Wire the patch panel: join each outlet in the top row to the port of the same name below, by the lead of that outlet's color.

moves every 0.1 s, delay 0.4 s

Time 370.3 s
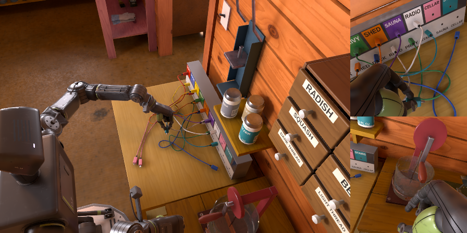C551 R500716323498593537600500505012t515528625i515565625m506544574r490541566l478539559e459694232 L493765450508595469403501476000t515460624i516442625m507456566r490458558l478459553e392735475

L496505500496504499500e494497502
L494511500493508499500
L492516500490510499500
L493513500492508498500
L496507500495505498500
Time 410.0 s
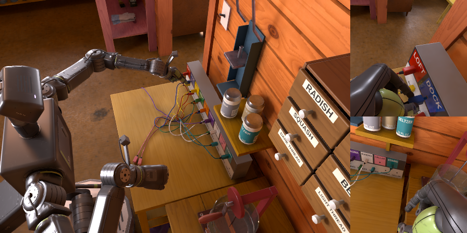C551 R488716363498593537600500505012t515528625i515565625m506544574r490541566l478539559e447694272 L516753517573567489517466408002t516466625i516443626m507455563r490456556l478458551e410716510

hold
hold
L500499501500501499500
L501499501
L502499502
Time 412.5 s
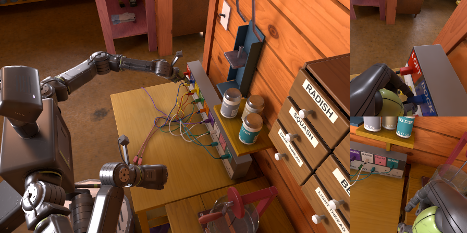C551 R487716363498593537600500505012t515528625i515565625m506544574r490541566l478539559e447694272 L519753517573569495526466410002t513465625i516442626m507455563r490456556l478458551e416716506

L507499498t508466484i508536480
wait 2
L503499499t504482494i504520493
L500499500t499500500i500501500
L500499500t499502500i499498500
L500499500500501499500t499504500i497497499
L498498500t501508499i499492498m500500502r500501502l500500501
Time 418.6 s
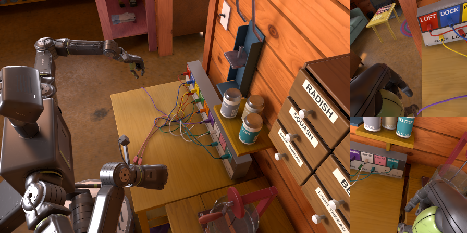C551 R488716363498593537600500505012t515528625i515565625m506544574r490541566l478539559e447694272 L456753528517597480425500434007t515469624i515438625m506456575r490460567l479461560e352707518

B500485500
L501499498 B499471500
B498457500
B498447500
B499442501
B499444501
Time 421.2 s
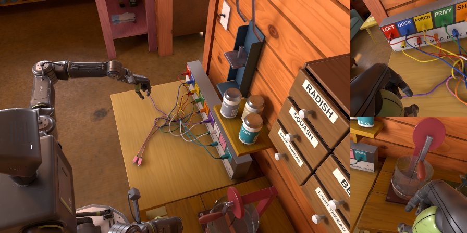C551 R499716322498593537600500505012t515528625i515565625m506544574r490541566l478539559e459694231 L465754492517597480425500434007t515469624i515438625m506456575r490460567l479461560e363707477

L488505540
L490506533
L493506524
L495505516
L497503508
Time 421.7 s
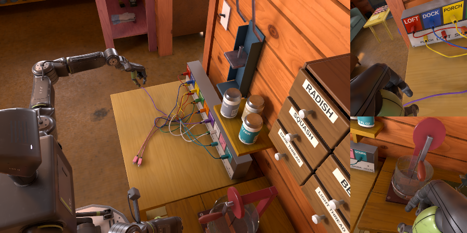C551 R499716322498593537600500505012t515528625i515565625m506544574r490541566l478539559e459694231 L458755516517596480425500434007t515469624i515438625m506456575r490460567l479461560e363707477

hold
hold
hold
hold
L503504496
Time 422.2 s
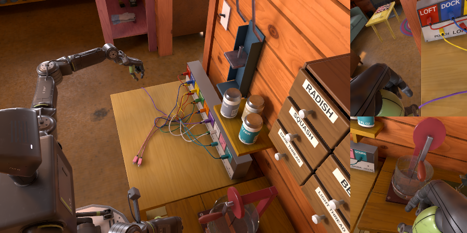C551 R499716322498593537600500505012t515528625i515565625m506544574r490541566l478539559e459694231 L454759528517596480425500434007t515469624i515438625m506456575r490460567l479461560e367708478

L506510493
L508516491
L508519491
L508520491
L506520492
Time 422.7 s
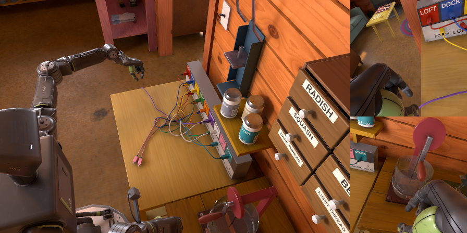C551 R499716322498593537600500505012t515528625i515565625m506544574r490541566l478539559e459694231 L455760528517597480425500434007t515469624i515438625m506456575r490460567l479461560e367708478

L504518494
L503513497
L502508498
L500504499
L500501499
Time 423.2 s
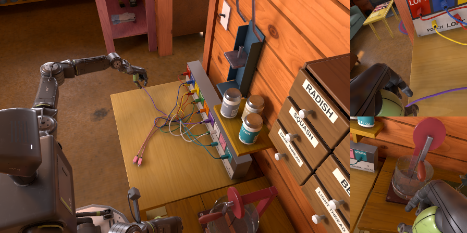C551 R499716322498593537600500505012t515528625i515565625m506544574r490541566l478539559e459694231 L459770524517597480425500434007t515469624i515438625m506456575r490460567l479461560e369710478

hold
L500499499
hold
Lt500495500i500505500
L502500501
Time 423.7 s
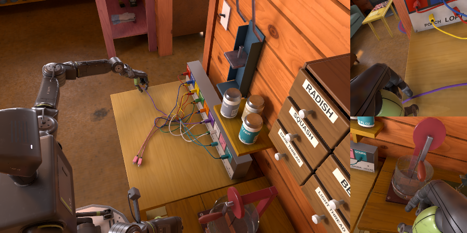C551 R499716322498593537600500505012t515528625i515565625m506544574r490541566l478539559e459694231 L460775523517597480425500434007t515469624i515438625m506456575r490460567l479461560e370711478

L503500502i501506500
L503500501t500496500i501506500
Lt500496500i501505500
Lt500496500i501505499
Lt500495500i501506499
Lt500495500
Lt500493500
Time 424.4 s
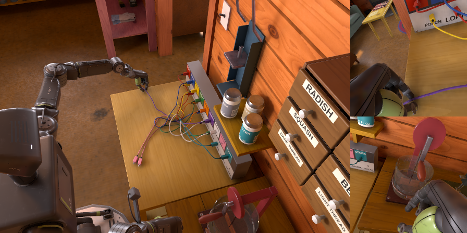C551 R499716322498593537600500505012t515528625i515565625m506544574r490541566l478539559e459694231 L461776524517597480425500434000t515464624i516443626m506456575r490460567l479461560e371712479

Lt500492499i501506498
Li500503499
L500498500t501489495i502511496m500500499r500500498l500500499
L500496500t502482492i503519492m500500497r500500497l501500497
L500493500t502479492i504522491r500500497
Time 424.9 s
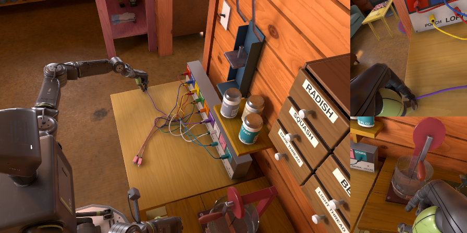C551 R499716322498593537600500505012t515528625i515565625m506544574r490541566l478539559e459694231 L461775524517597481425500434000t515461626i517447626m506456575r490460567l479461560e371712479

L500489500t501486496i502514495m500500497r500500497l501499497
L500484501t501488497i502512496m500500497r500500497l501500497
L499480501m500500497r500500497l500500498
L499478501m500500497r500500497l500500498
L500479501m500500497r500500497l500500498
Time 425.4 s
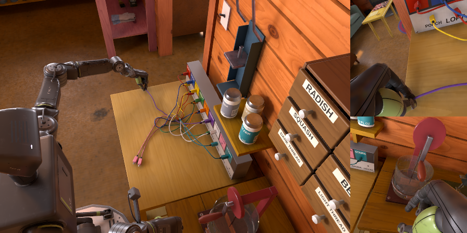C551 R499716322498593537600500505012t515528625i515565625m506544574r490541566l478539559e459694231 L461774524517597480425500434000t514458625i516448626m506456572r490460564l479461558e371711479

L500482501m500500497l500499498
L500486501m500500497r500499498l500499498
L500490500m500500497
L500493499m500499498r499499499l500499499
L500495499m500499498r499499499l500499499
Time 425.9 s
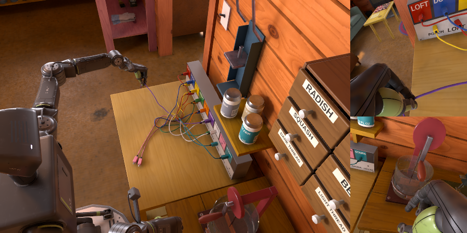C551 R499716322498593537600500505012t515528625i515565625m506544574r490541566l478539559e459694231 L460765525517597480425500434000t515460626i517448626m506456567r490460559l479461554e370710478

hold
Lr500499499l500499499
Lr500499499
L499498500r500498499
L500493499
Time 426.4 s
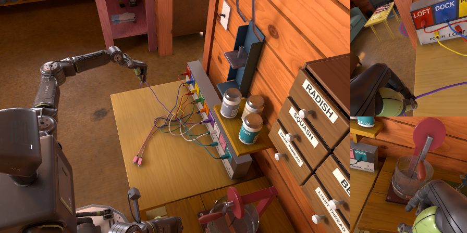C551 R499716322498593537600500505012t515528625i515565625m506544574r490541566l478539559e459694231 L460760525517597480425500434000t515460626i517448626m506455563r490459557l478459552e370709478

L500486499
L500479499
L500474499
L501469498
L501464497
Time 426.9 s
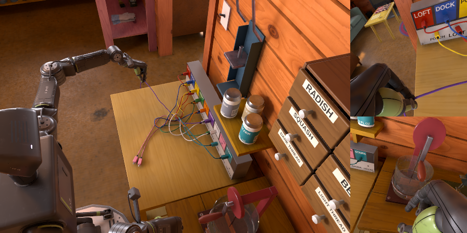C551 R499716322498593537600500505012t515528625i515565625m506544574r490541566l478539559e459694231 L460759525517597480425500434000t515460626i517448626m506455563r490457556l478458551e370709478

L501462495
L500463493500499501500
L500466488500498501500
L499469482500498500500
L498476474500497500500
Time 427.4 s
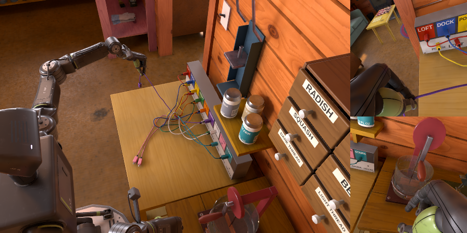C551 R499716322498593537600500505012t515528625i515565625m506544574r490541566l478539559e459694231 L461745524517596480425500434000t515460626i517448626m506455563r490457556l478458551e370708478

L497484468500496500500t501485495i502513495
L497490464500496500500t502482494i503516494
L497494463500497500500t502481493i503518493
L498496463500497500500t502479492i503520492
L499497463500497500500t500477491i501522490
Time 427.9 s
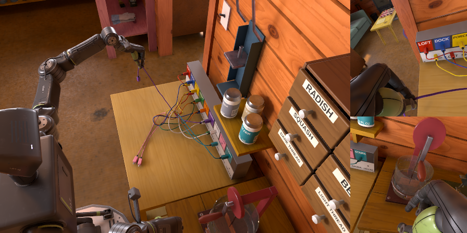C551 R499716322498593537600500505012t515528625i515565625m506544574r490541566l478539559e459694231 L460728516518597481427500431000t515460626i517448626m506455563r490457556l478458551e369706478

L500498463499497500500t501474490i502523489
L502499463499497500500
L503499463500496500500
L504499463500497500500
L505499464499497501500
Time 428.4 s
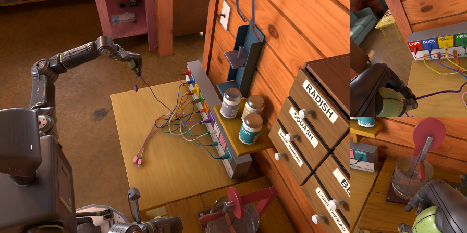C551 R499716322498593537600500505012t515528625i515565625m506544574r490541566l478539559e459694231 L459725497519597483432501426000t516460626i518448626m506455563r490457556l478458551e362705477

L507499464499497501500
Re499500500 L508499464500496500500e519497504
L508499464500496500500
L509499464500497500500t501479492i503521491
L510502465500497501500t501477491i503523490
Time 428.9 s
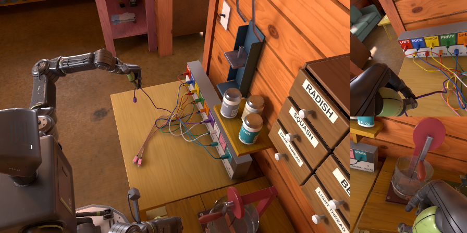C551 R499716322498593537600500505012t515528625i515565625m506544574r490541566l478539559e459694231 L461725477520597484438500422000t516459626i517448626m506455563r490457556l478458551e365706477

L511503466500497500500t501483494i502517493
L512504466499496500500t501487495i502513495
L512505466499496500500e538495497
L512505467500497500500t497487496e537495496
L511504470500497500500t500487496e536495494
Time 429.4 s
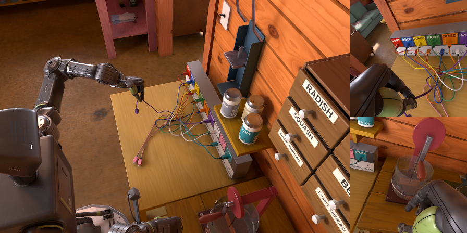C551 R499716322498593537600500505012t515528625i515565625m506544574r490541566l478539559e459694231 L466725458521597486443500418000t515459626i517447626m506455563r490457556l478458551e378704479

L510504474500497500500
L509505478500497500500
L507505481
L506503485500499500500
L505502488500499500500e514493494
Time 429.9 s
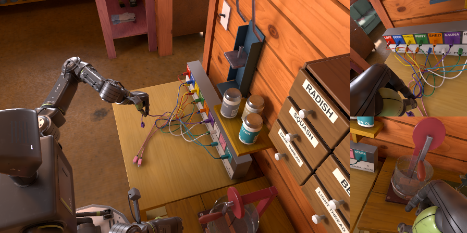C551 R499716322498593537600500505012t515528625i515565625m506544574r490541566l478539559e459694231 L473728440522597487449500414000t515458625i516447626m506455563r490457556l478458551e398702478

L503501491500499500500e509492496
L502500494500499500500e506493497
L501500497
hold
hold
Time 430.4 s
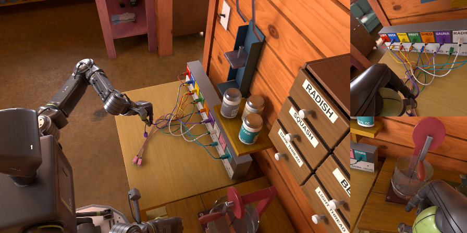C551 R499716322498593537600500505012t515528625i515565625m506544574r490541566l478539559e459694231 L477731430523597488452500412000t515458625i516447626m506455563r490457556l478458551e410701474

hold
hold
L499499501
L498499501
hold
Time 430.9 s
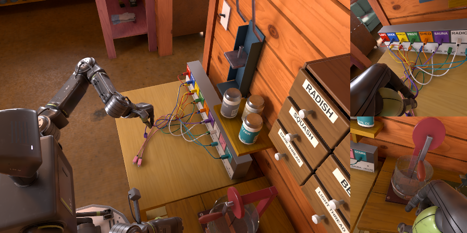C551 R499716322498593537600500505012t515528625i515565625m506544574r490541566l478539559e459694231 L478731428523597488453500412000t515458625i516447626m506455563r490457556l478458551e412699473

hold
hold
L503501496500499500500
L507503491500498500500e512494495
L510505487500497500500e517489491
